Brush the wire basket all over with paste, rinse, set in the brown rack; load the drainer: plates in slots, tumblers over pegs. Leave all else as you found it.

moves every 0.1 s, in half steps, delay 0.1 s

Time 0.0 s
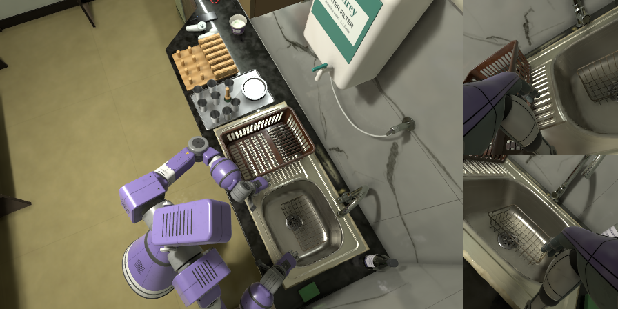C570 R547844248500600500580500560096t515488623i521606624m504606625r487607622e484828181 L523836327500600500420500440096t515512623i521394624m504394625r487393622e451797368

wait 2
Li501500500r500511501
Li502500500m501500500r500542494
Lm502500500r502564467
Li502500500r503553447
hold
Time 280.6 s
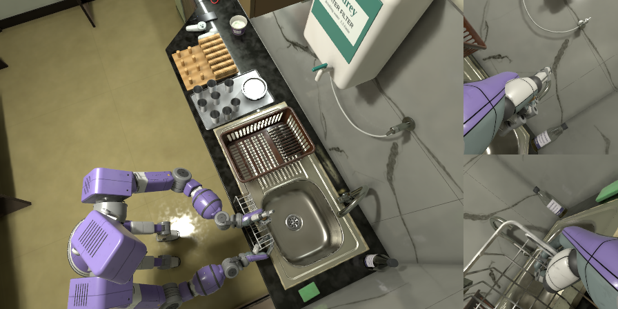C570 R530843273541505591591498459000t518550619i522563624m504555626r488562621e421834210 L532800282579493439440505420000t567406579i522461561m505462553r488464548e426819341

L474504554
L476502553
L476502553
L474502554
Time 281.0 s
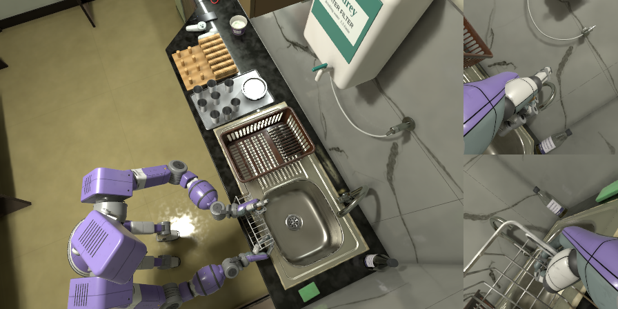C570 R531843273541505591591498459000t518550619i522563624m504555626r488562621e421834210 L528800293579493439440505420000t567406579i522461561m505462553r488464548e420820351

L474500552
L476500549
L477500545
L481500539
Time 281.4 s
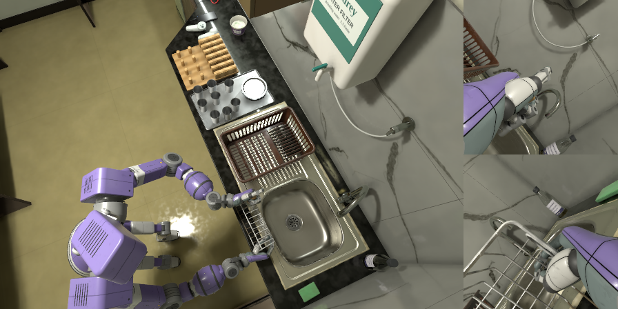C570 R531843273541505591591498459000t518550619i522563624m504555626r488562621e421834210 L523800304579493439440505420000t567406579i522461561m505462553r488464548e414819360

L489500524
hold
hold
hold
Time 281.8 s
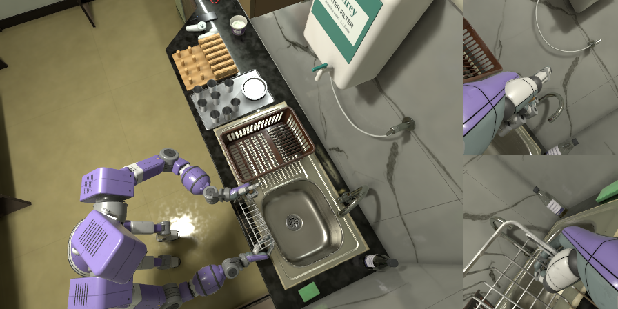C570 R531843273541505591591498459000t518550619i522563624m504555626r488562621e421834210 L521800308579493439440505420000t567406579i522461561m505462553r488464548e412819362

L502498502
L506496499
L517492474
L527492444e541498459
L532496430
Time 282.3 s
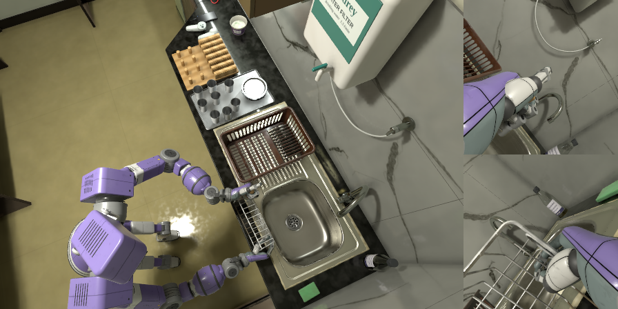C570 R531843273541505591591498459000t518550619i522563624m504555626r488562621e421834210 L523799304579493439439505421000t567406579i522461561m505462553r488464548e416819358

L530502432
L517514460
L503520490
Rt496513493r502494498 L488514520
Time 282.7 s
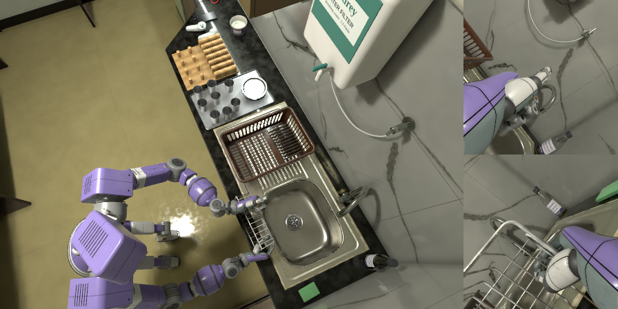C570 R531843273541505591591498459000t518550619i522563624m504555626r488562621e421834210 L528800293579492439440505420000t567406579i522461561m505462553r488464548e421820349

L481512539
L476512551
L474512554
L474512554
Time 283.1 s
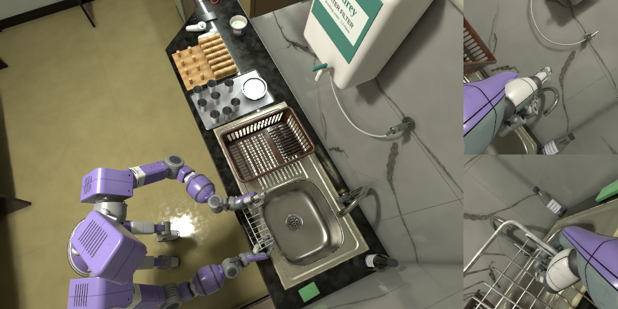C570 R530843273541505591591498459000t516550619i522563624m504555626r488562621e421834210 L525800300579493439440505420000t567406579i522460561m505462553r488464549e416819357

L477508545
L492498519
L508486483
L524484449
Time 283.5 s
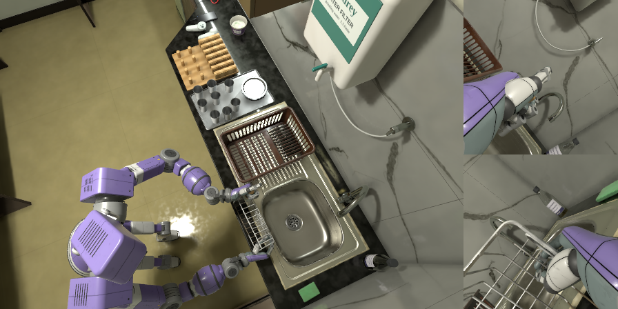C570 R531843273541505591591498459000t515550619i522563624m504555626r488562621e421834210 L522800306579493439440504420000t567406579i522461561m505462553r488464548e414818360

L533492427
Rt499513494 L538498419
L538498417e550496427
L538500417
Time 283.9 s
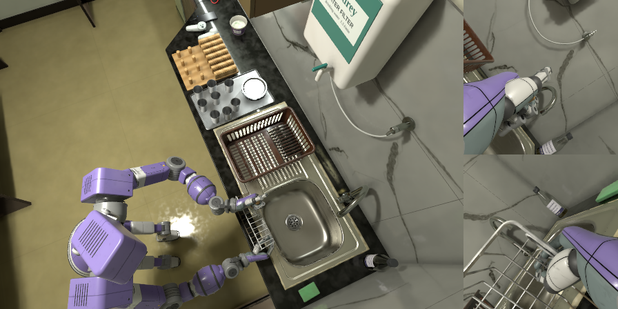C570 R531843273541505591591498459000t515550619i522563624m504555626r488562621e421834210 L529798291579493439439505421000t567406579i522461561m505462553r488464548e424819346

L537500421
L527510438
L515518460
Rt500513494 L501516492
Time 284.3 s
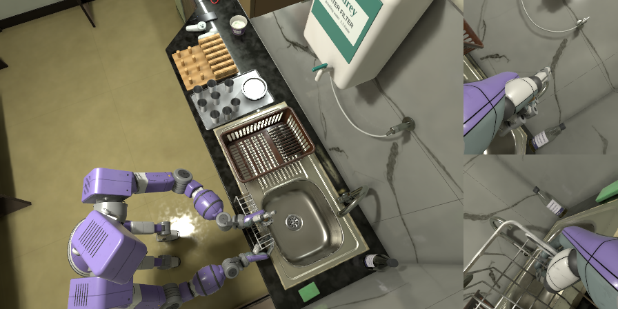C570 R531843273541505591591498459000t515550619i522564624m504555626r488562621e421834210 L536800276579493439440505421000t567406579i522461561m505462553r488464548e430818332

L490512517
L482512536
L476512551
L475512556
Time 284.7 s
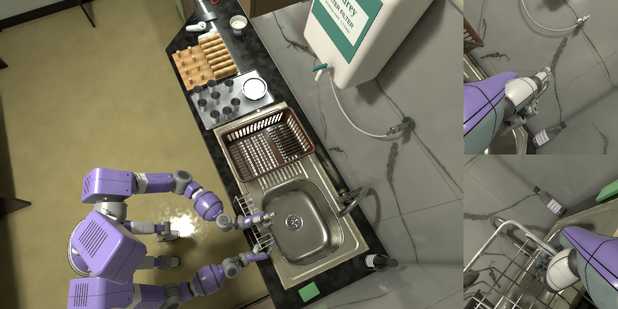C570 R530843273541505591591498459000t515550619i522563624m504555626r488562621e421834210 L534800279579493439439505421000t567406579i522460561m505462553r488464549e427819338

L475512556e472504554
Rt501513494 L475512556
L476510551
L482512534
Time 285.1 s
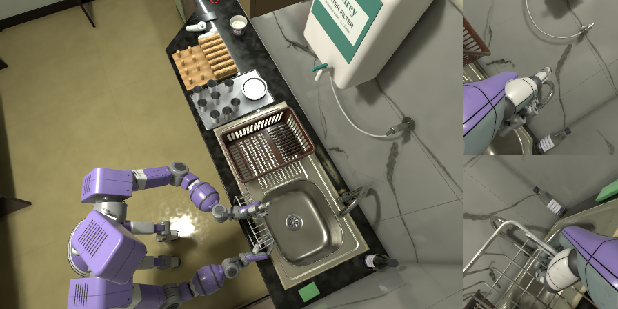C570 R530843273541505591591498459000t516550619i522564624m504555626r488562621e421834210 L530800290579493439440505420000t567406579i522460561m505462553r488464549e422819348

L492510515
hold
Rt502513493r501494498
L495510507
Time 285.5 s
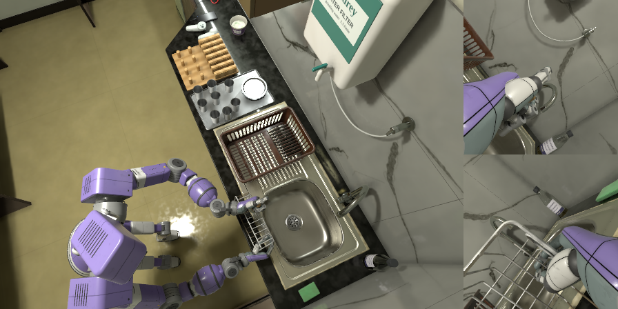C570 R530843273541505591591498459000t516550619i522563624m504555626r488562621e421834210 L528800293579493439439505421000t567406579i522460561m505462553r488464549e421819350

L487510524
L479512543
L474512554
L473510556
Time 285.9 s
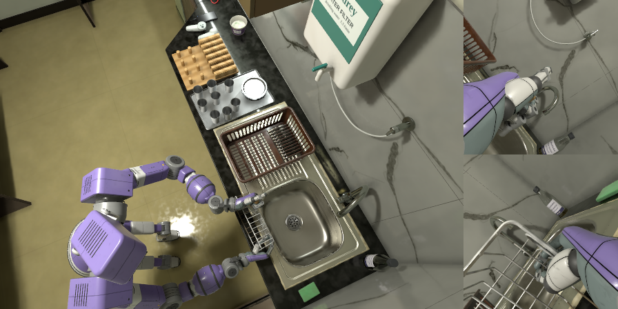C570 R530843273541505591591498459000t516550619i522563624m504555626r488562621e421834210 L525800300579493439440505420000t567406579i522460561m505462553r488464549e417819355

L474510552
L479508541
L493498511
L511486476
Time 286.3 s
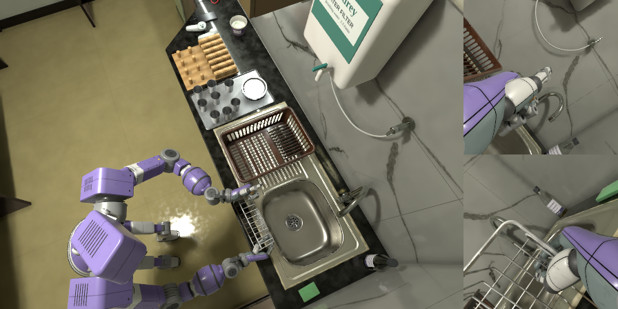C570 R531843273541505591591498459000t516550619i522563624m504555626r488562621e421834210 L522800306579494439440504420000t567406579i522461561m505462553r488464548e413818361

R500500498500500500500t503514494 L527484444
L535492425
L536498419
L536498419e546496430
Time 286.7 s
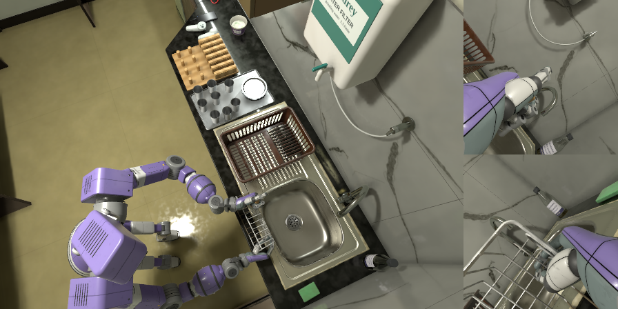C570 R531843273541505591591497459000t516550619i522564624m504555626r488562622e421834210 L529798292579493439439505421000t567406579i522461561m505462553r488464548e422819349

L537498421e544490428
L535502421e539490427
R500500500 L525512441
L514520464
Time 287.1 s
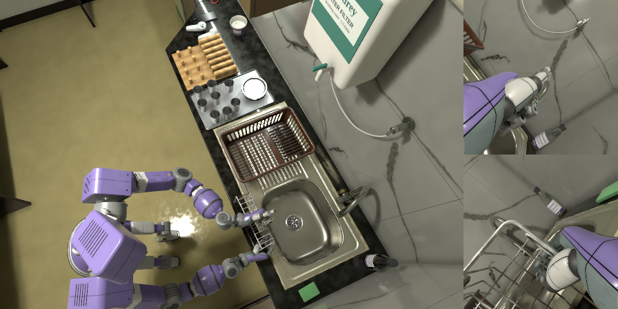C570 R531843273541505591591497459000t516550619i522564624m504555626r488562622e421834210 L536799276579493439440505421000t567406579i522461561m505462553r488464548e430818334

L498516500
Rt504513493i499485494 L487512524
L481512541
L476512551
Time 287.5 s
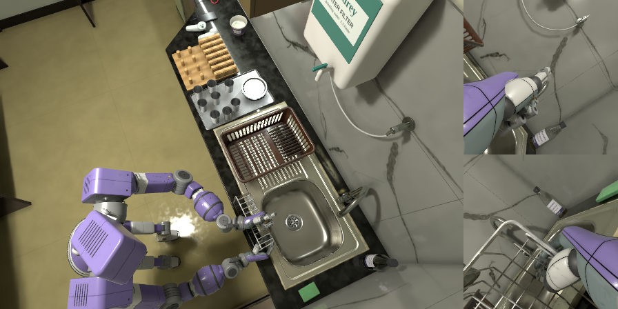C570 R530843273541505591591497459000t516550619i523564624m504555626r488562622e421834210 L535800278579493439439505421000t567406579i522460561m505462553r488464549e428818336

L475512556
L475512556
L475512556
L473512558
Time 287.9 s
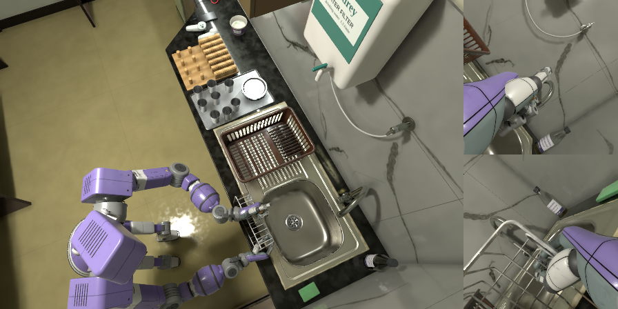C570 R530843273541505591591497459000t516550619i523563624m504555626r488562622e421834210 L530800289579493439440505420000t567406579i522460561m505462553r488464549e423820346

L473510556
L474510554
L473510556
L472510554e466494549
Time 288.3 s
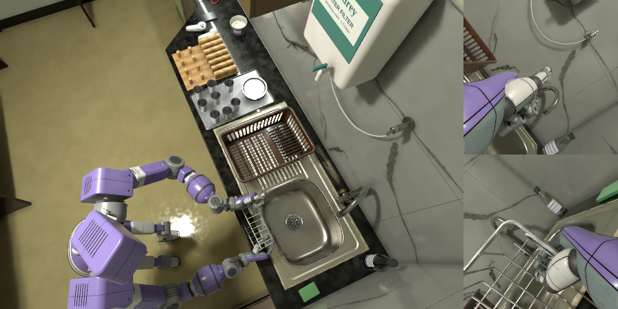C570 R530843273541505591591497459000t516550619i523563624m504555626r488562622e421834210 L525800300579493439440505420000t567406579i522460561m505462553r488464549e417819356

Rt505514493 L476512549
L479510543
L485512526
L493510511
